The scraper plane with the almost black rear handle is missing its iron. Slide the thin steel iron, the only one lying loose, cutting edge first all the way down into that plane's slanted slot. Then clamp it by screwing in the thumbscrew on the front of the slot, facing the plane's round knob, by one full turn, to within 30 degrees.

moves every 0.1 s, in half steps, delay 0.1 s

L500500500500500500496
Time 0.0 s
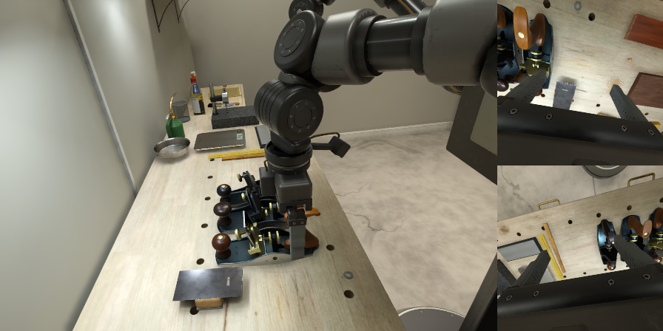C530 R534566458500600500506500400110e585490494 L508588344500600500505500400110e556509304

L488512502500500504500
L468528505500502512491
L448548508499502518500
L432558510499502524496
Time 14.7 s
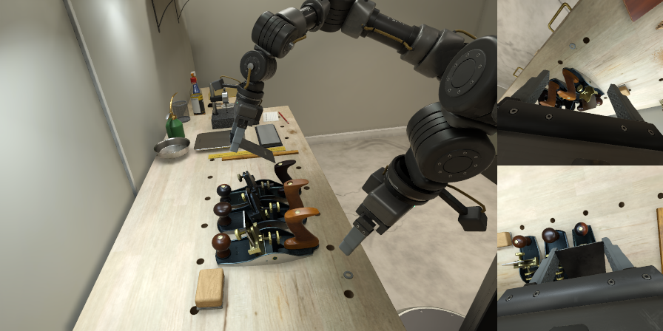C530 R478585429454589497493500600072e554510472 L540592342477593529421500439100e567511264

R472466497498498542500
R474466499497498542500
R478470497497498542500
R480472497496500542500
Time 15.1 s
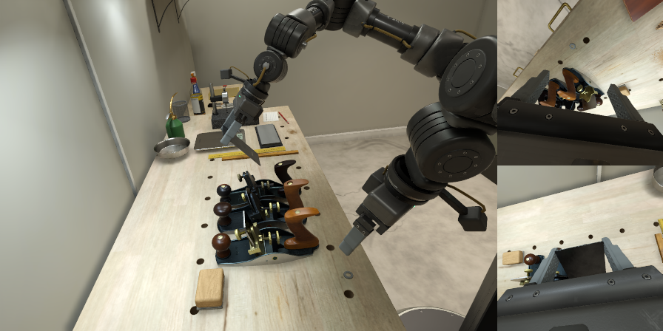C530 R472578429431572495492500600072e556511479 L540592342477593529421500439100e567511264

R482476497497500540500
R484480499497498538500
R492496500499498530500e503520520
R500512502499500522500e501522518
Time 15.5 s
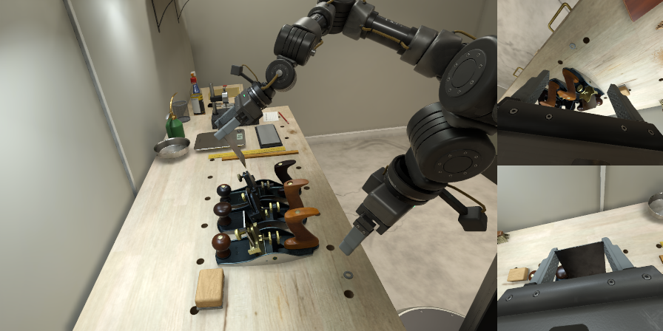C530 R469575428417555493492500600072e557513483 L540592342477593529421500439100e567511264

R506518500498500512500e496518508
R508520500e496514506
R506518500e498510504
R506518500e498508502
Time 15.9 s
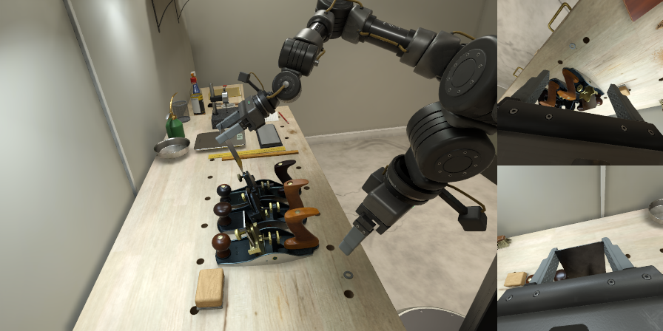C530 R470579428413548493492500600072e557517485 L540592342477593529421500439100e567511264

hold
hold
hold
R504502502500500502500
R508506502
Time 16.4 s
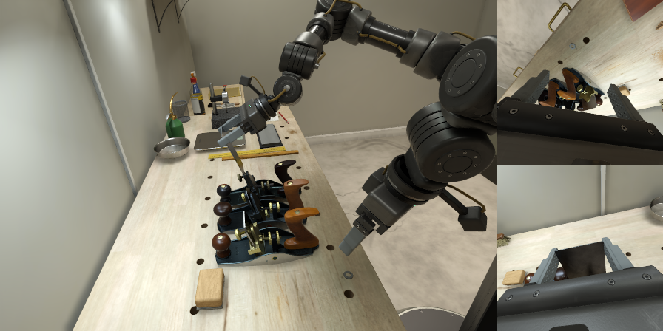C530 R471580428413549493491500600072e557518485 L540592342477593529421500439100e567511264

R508512502
R506512500
R506510500
R506508500
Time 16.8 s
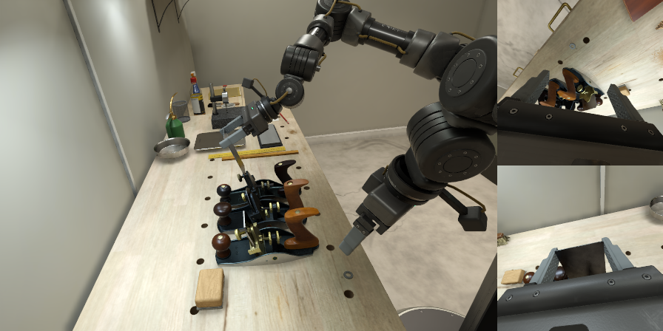C530 R472582428412548493491500600072e556519486 L540592342477593529421500439100e567511264

R506508500
R506510500
R504506500
hold
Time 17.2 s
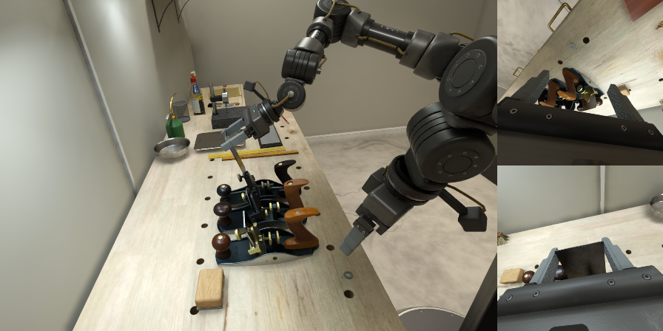C530 R473584428412547493492500600072e556520486 L540592342477593529421500439100e567511264

hold
hold
hold
R504506500502500500500
R508514498504500500500
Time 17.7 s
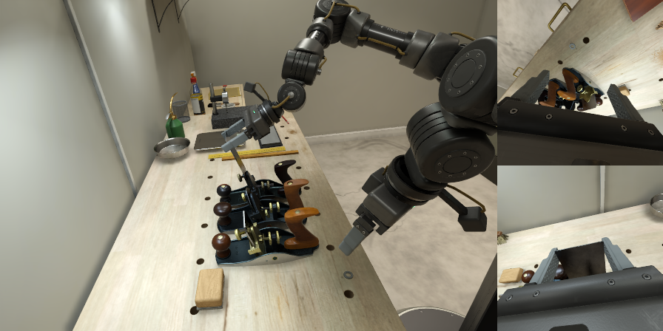C530 R473584428412547493492500600072e556520486 L540592342477593529421500439100e567511264

R510524498506498500500
R510528496506498498500e492520500
R510528496506498498500e492524502
R510524496506498500500e492526502
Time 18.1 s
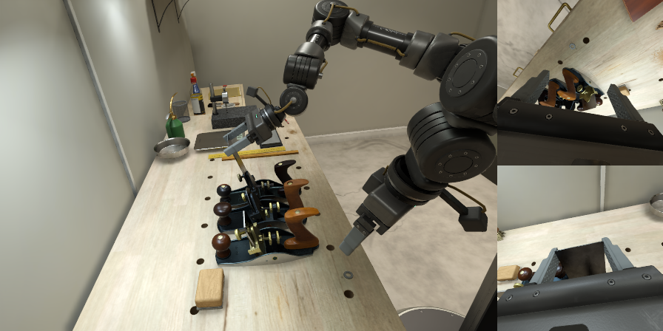C530 R474588428412547494491497600072e555522486 L540592342477593529421500439100e567511264

R508518498
R508512498
R506508498
R504504494
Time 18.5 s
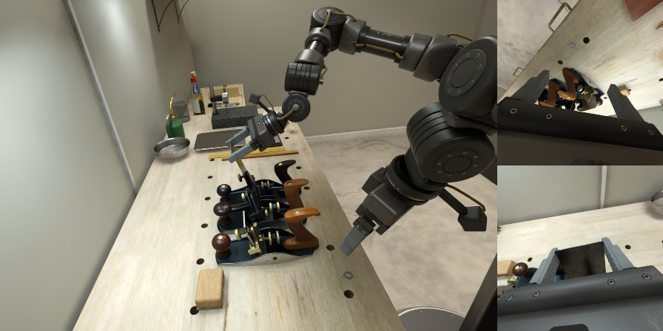C530 R476592427412547494490494599072e554526486 L540592342477593529421500439100e567511264

hold
R502504494
R504506498496500498500
R504508502492502498500
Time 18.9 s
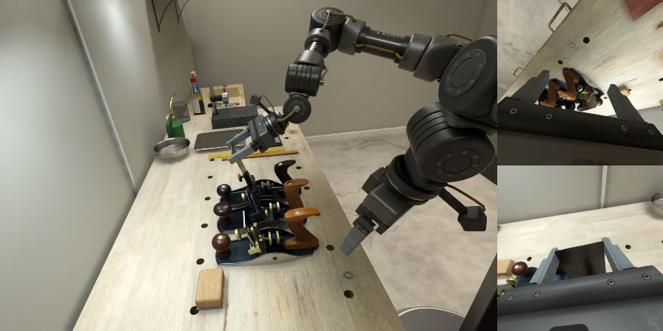C530 R476592427412547494490493599072e553526485 L540592342477593529421500439100e567511264

R504510508490504498500
R504512512490504498500
R504510510
hold
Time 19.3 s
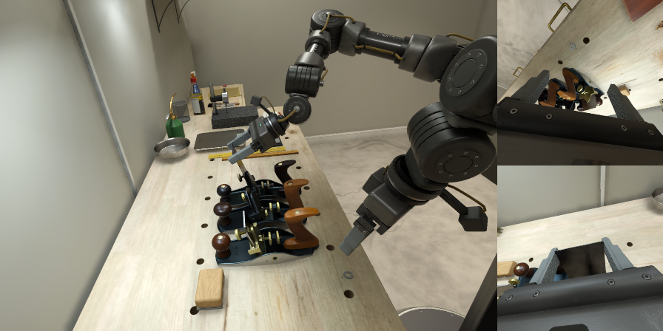C530 R476593428412547493492498600072e554528487 L540592342477593529421500439100e567511264

R502502502500500498500
hold
hold
R504508502500500500507
R506514504
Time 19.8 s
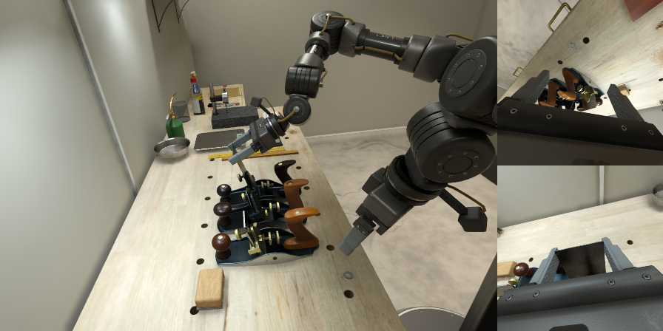C530 R476594428412547493492500600072e554529488 L540592342477593529421500439100e567511264

R508524504
R510528504
R512534502
R512534502
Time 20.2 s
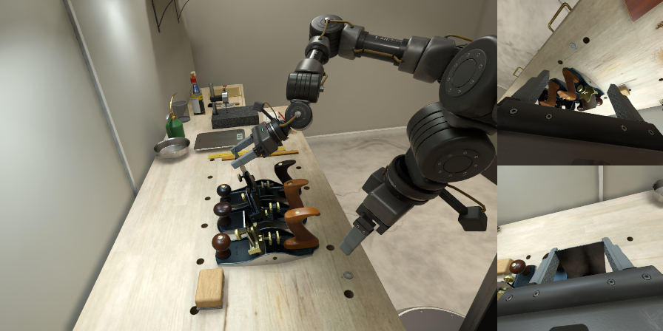C530 R478599429412547493492500600073e554531489 L540592342477593529421500439100e567511264

R512530502
R510524502
R508520502
R506516500
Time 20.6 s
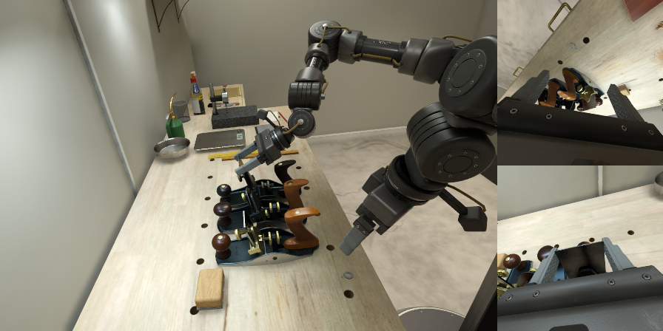C530 R480604429412547493492500600073e554535490 L540592342477593529421500439100e567511264

R506514500e502520508
R506512500e502524510
Re502520510
hold
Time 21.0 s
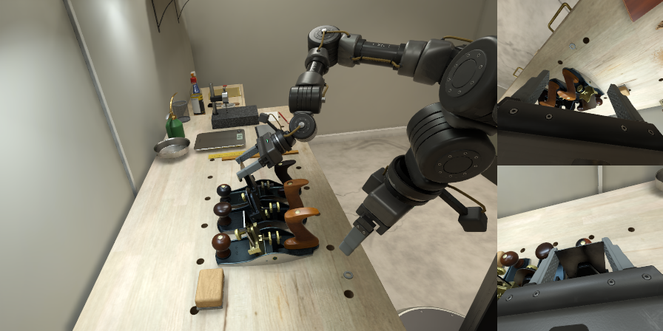C530 R480606429412547493492500600073e554539491 L540592342477593529421500439100e567511264

hold
hold
R502504500500500498515
hold
hold
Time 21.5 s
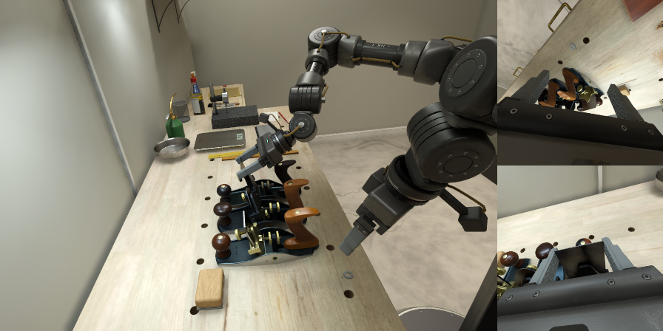C530 R480606429412548493492500600075e554540492 L540592342477593529421500439100e567511264

hold
hold
hold
R500498500500500498500
R498504500501500486500
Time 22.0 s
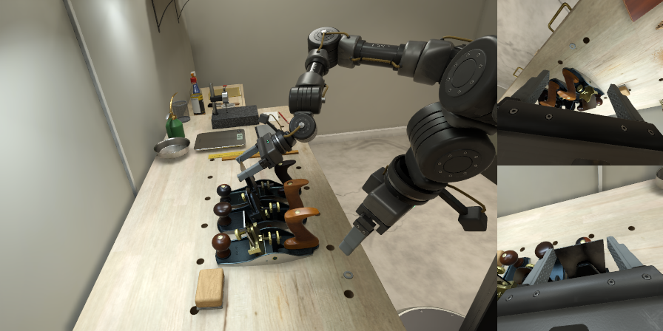C530 R481607429413548493492500600088e554540492 L540592342477593529421500439100e567511264

R494510500503500470500
R492516498504500456500
R494520498504500446500
R496520500506500440500
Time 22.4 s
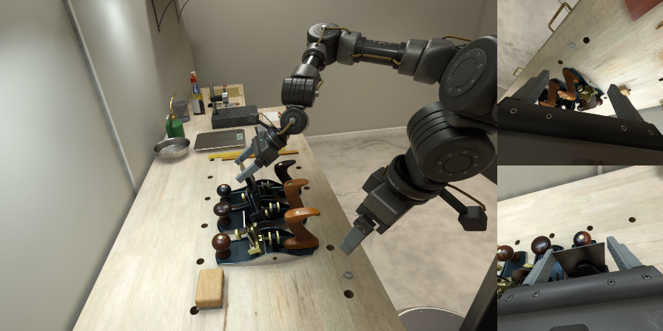C530 R479609429424565494491500600088e552536488 L540592342477593529421500439100e567511264

R496518502506500436500
R496516500506500436500e469474421
R498516500506502436500e467480405
R500516500506500436500
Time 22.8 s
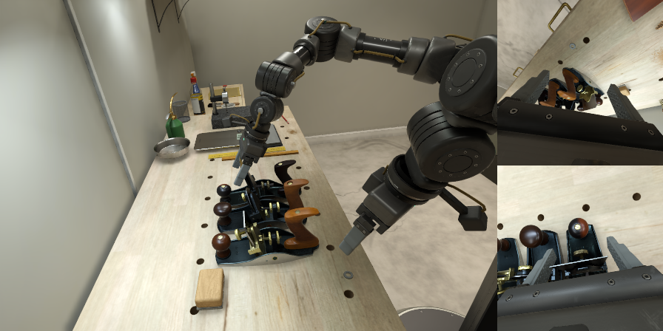C530 R478613430462592497491499600088e546530472 L540592342477593529421500439100e567511264

R502516500508500436500
R502516500514500445500e464522329
R502514500523498459460e475536317
R502508498529494479460
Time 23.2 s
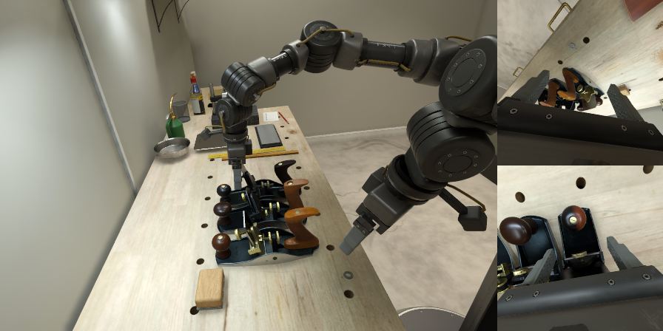C530 R479616430495600504491496599088e540532451 L540592342477593529421500439100e567511264

R504506498530490491460
R504504504522492499460
R500504506510496500471
hold
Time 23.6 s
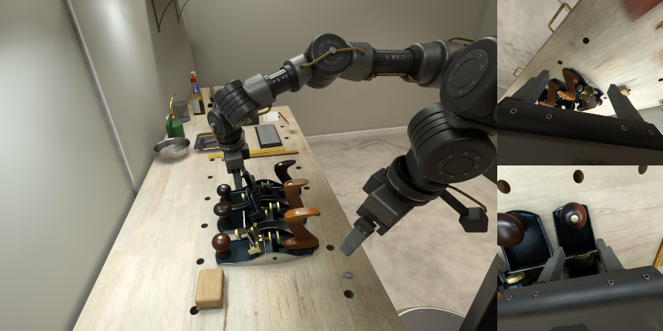C530 R479617429501598520485481597048e539537429 L540592342477593529421500439100e567511264

hold
hold
hold
R502498500
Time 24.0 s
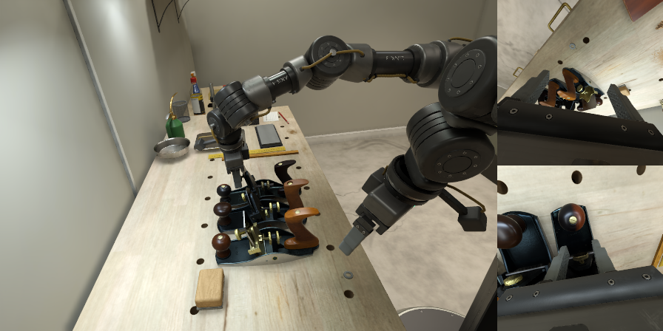C530 R479618430501598520485481597041e539538428 L540592342477593529421500439100e567511264

hold
hold
hold
R500500498502500500500
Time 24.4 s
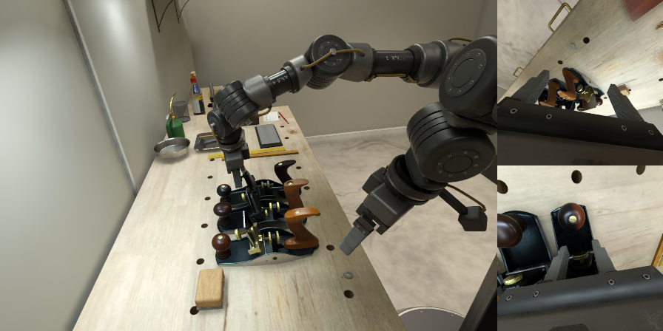C530 R479617430501598520485481597041e539538428 L540592342477593529421500439100e567511264

R500500498502500500460
hold
hold
hold
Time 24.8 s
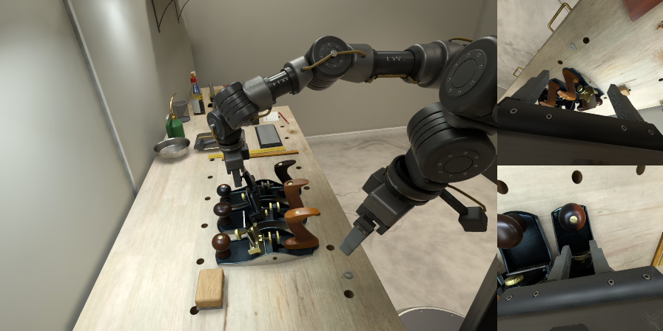C530 R479617430501598521485480597026e539538427 L540592342477593529421500439100e567511264

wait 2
R500500500498502500500
R500500500488506500500
R500500498474510499500
R500500496456516498500
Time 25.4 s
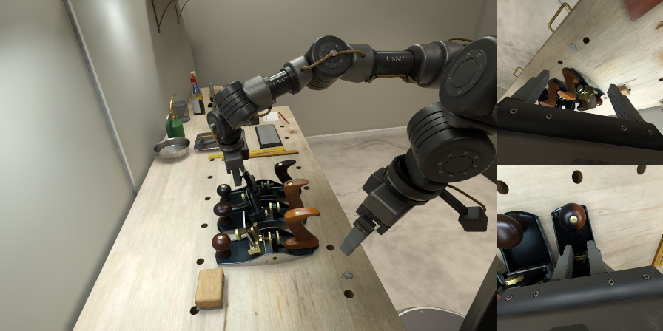C530 R479617429501598518486482597024e539538429 L540592342477593529421500439100e567511264

R500500496446520496500
R500500496440522494500
R500500494438522494500
R500500494438520494500
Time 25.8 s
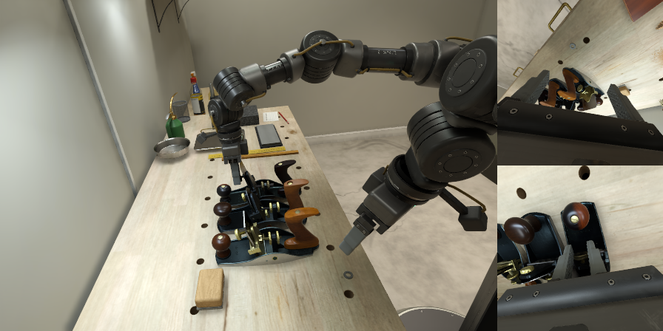C530 R479617429504598480499520598024e539539452 L540592342477593529421500439100e567511264

R500500494438520494500
R500500494438520496500
R500498494438522496500
R500498494438520496500
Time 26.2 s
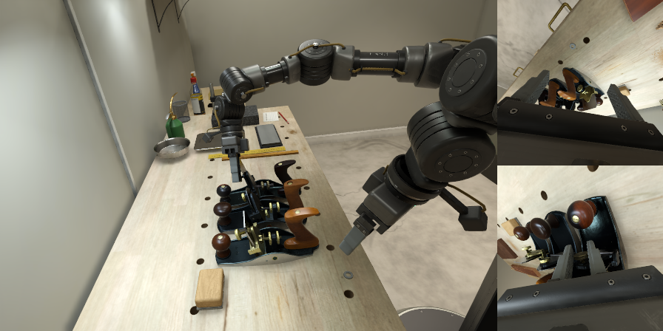C530 R479617428502584446512554583024e542546467 L540592342477593529421500439100e567511264

R500498496438520494500
R500498496438520494500
R500496496440520496500
R500496498450518498500
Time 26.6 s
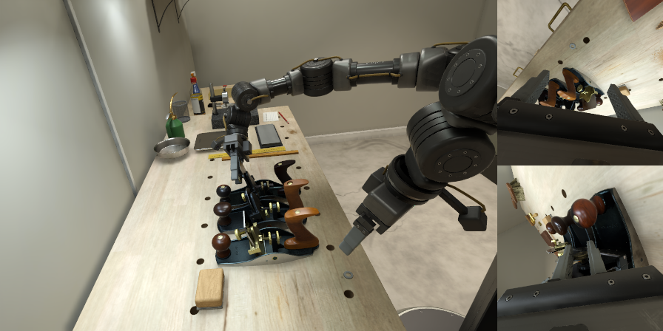C530 R478616427495555417524582552024e548561481 L540592342477593529421500439100e567511264

R502498500462512497500
R502498500478506499500
R502500500490502500513
hold
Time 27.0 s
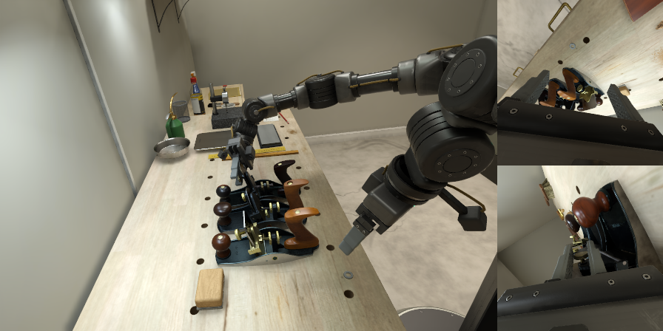C530 R478616427487530406530592526024e553573486 L540592342477593529421500439100e567511264

R502500500 L502500500
hold
R500500500504498500500
R500502498518494501500
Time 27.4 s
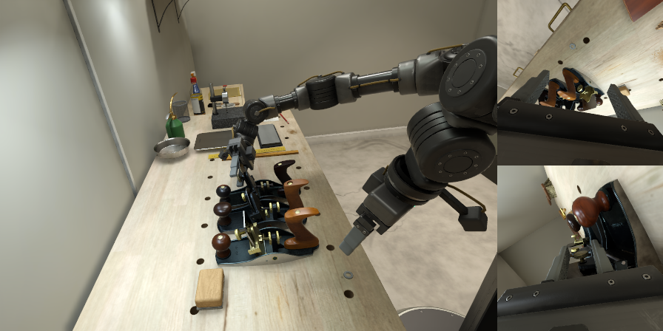C530 R478616427487529405530592525037e553573487 L540592342477593529421500439100e567511264

R502502498536488503500
R504504498560480506500
R504506502576474505500
R502506502586470507500
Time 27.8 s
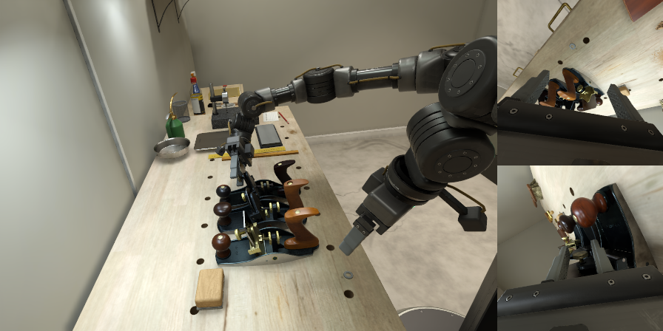C530 R479617427492548413526585545037e549564484 L540592342477593529421500439100e567511264

R500504506588470507500
R500502506590470507500
R500502510590470507500
R500502508590470507500
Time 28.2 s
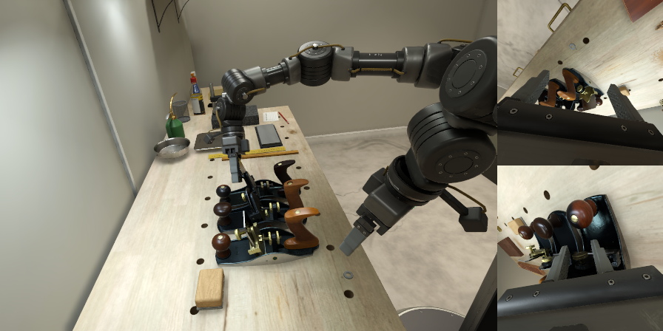C530 R479618428504591458507541591037e540540458 L540592342477593529421500439100e567511264

R500500508586470507500
R500500504574474505500
R500498504558480504463
R500500502534490503500
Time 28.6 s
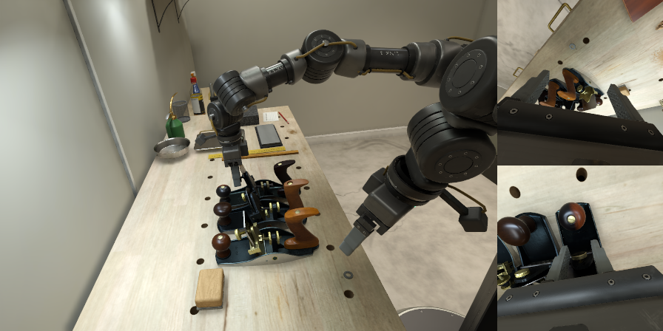C530 R479617429502599510488490599037e539537431 L540592342477593529421500439100e567511264

hold
hold
R500502504502500500500
hold
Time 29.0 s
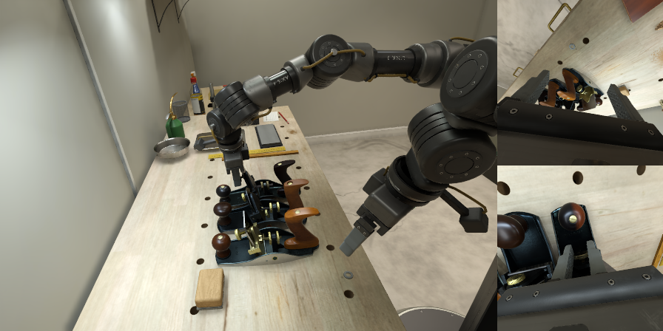C530 R479617429501598520485480597024e539537428 L540592342477593529421500439100e567511263

hold
hold
hold
R502502500486502498500
